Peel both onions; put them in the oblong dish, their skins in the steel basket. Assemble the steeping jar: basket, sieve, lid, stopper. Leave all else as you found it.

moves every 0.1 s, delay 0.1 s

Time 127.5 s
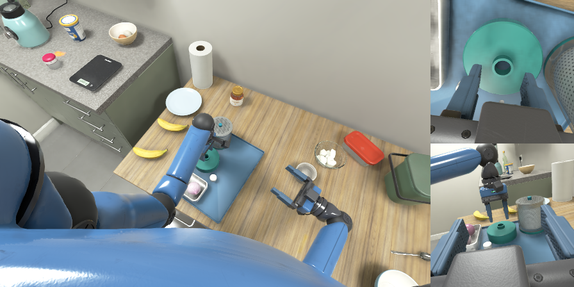C560 R556676315422487562562499578094e550652227 L489711355500600500553500585052e459650281

L500516501
L500515501
L500512500
L500508500
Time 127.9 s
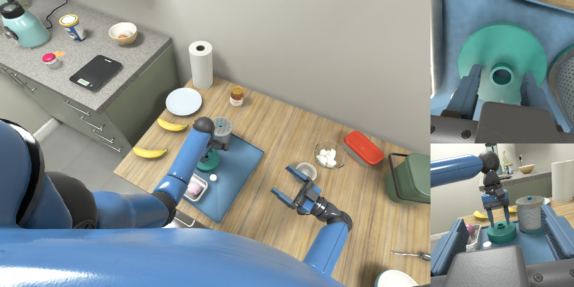C560 R556676315422487562562499578094e550652227 L489717356500600500553501585052e459649282

hold
hold
L500499500500500500460
L500500499500500500460
L500500500500500500460
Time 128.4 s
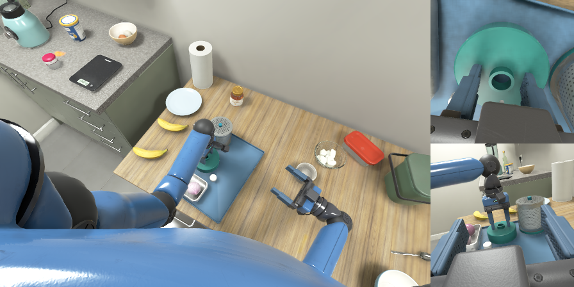C560 R556676315422487562562499578094e550652227 L489719356500600500553500585052e459649282

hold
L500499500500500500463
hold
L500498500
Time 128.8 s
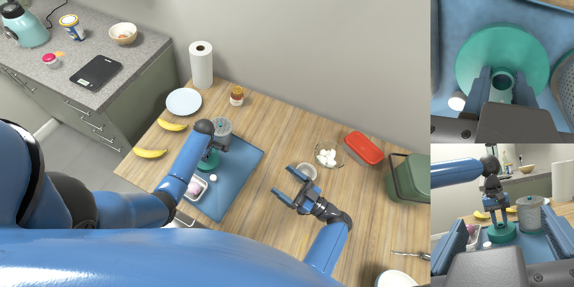C560 R556676315422487562562499578094e550652227 L489719356500600500553500585030e459649282

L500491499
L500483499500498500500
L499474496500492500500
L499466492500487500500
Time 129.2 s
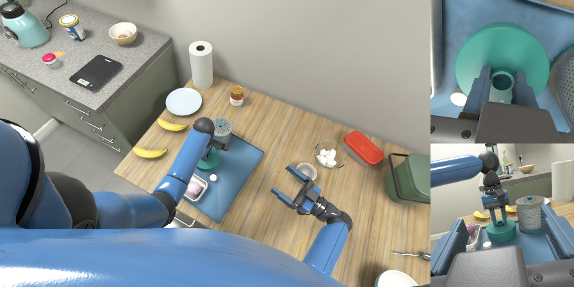C560 R556676315422487562562499578094e550652227 L489713355500600500550500587030e459650281

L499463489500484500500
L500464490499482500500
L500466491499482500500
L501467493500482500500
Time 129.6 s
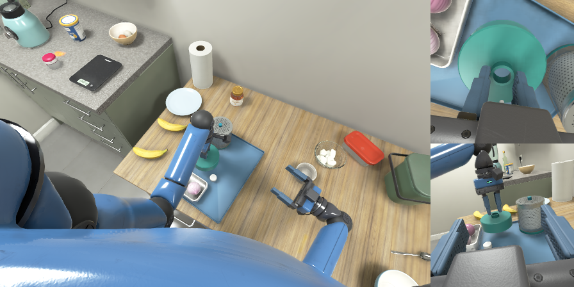C560 R556676315422487562562499578094e550652227 L489697351500600500527500596020e458650278

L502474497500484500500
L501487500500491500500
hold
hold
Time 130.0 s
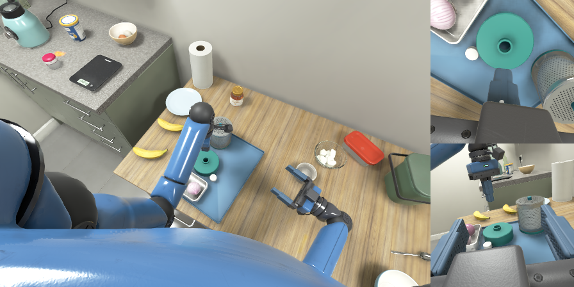C560 R556676315422487562562499578094e550652227 L489689350500600500509500600000e458650279

L500506500500500500510
L500514501500500500527
L499524501
L498530502500500500540
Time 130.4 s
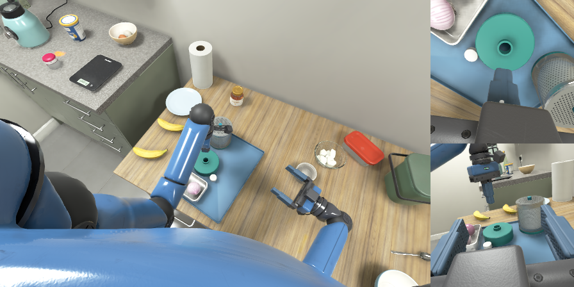C560 R556676315422487562562499578094e550652227 L489693350500600500509500600011e458650278

L498532502500500500527
L499531502500500500520
L500524502
L500516501
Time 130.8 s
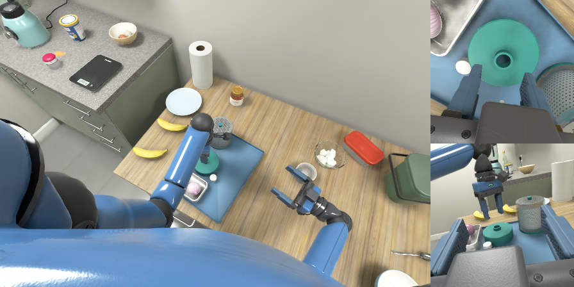C560 R556676315422487562562499578094e550652227 L488707351500600499509501600052e458651277

L500507500
hold
L500500500
hold
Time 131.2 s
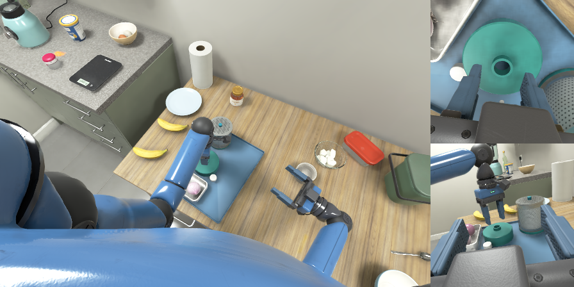C560 R556676315422487562562499578094e550652227 L488710351500600500509500600052e458651277

hold
L500504500
L500510500
L500514500
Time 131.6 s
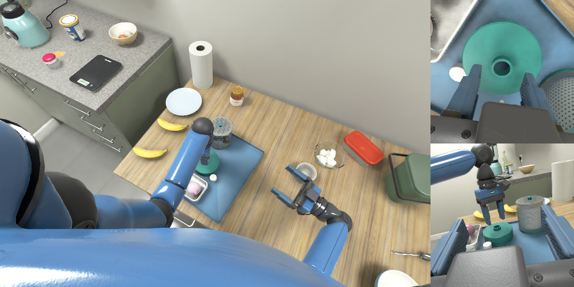C560 R556676315422487562562499578094e550652227 L488711351500600500509500600052e458651277

L500515500
L500514500
L500511500
L500505500
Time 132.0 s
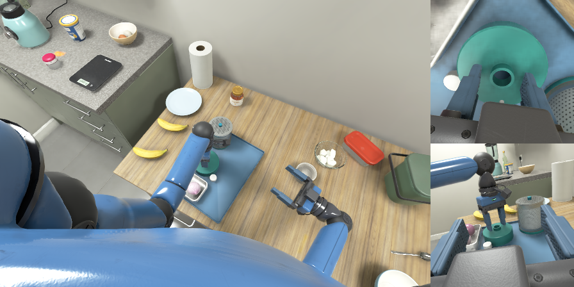C560 R556676315422487562562499578094e550652227 L488718351500600500509500600052e458650278

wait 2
L499500500500500500460
L500500500500500500460
L500500500500500500460
hold
